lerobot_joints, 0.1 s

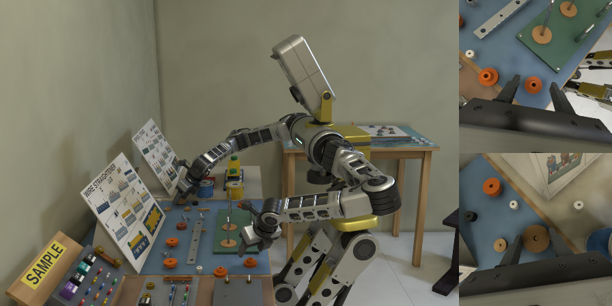R joints 66 41 -80 96 -144 89 95, 544 -254 21, 44 -36 -82, -63 -78 0, 53. L joints 102 94 -121 123 -74 50 -51, 340 284 53, 21 -53 -82, -93 -36 0, 61. Torso joints 362. Base. Camera 555 1540 733, -12 -95 -28, -99 13 -2
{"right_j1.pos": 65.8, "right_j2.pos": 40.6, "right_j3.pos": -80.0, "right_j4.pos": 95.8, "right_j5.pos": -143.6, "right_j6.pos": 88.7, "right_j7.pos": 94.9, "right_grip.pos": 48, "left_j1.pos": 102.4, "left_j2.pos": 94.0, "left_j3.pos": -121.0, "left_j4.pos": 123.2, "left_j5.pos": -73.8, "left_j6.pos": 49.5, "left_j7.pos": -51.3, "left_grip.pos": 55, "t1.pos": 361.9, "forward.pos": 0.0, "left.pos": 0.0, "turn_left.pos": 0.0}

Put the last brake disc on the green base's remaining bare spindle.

{"right_j1.pos": 66.7, "right_j2.pos": 41.3, "right_j3.pos": -79.2, "right_j4.pos": 98.0, "right_j5.pos": -142.8, "right_j6.pos": 90.2, "right_j7.pos": 95.1, "right_grip.pos": 39, "left_j1.pos": 102.4, "left_j2.pos": 94.1, "left_j3.pos": -121.0, "left_j4.pos": 123.2, "left_j5.pos": -73.8, "left_j6.pos": 49.5, "left_j7.pos": -51.3, "left_grip.pos": 55, "t1.pos": 362.0, "forward.pos": -0.2, "left.pos": 0.1, "turn_left.pos": 0.0}
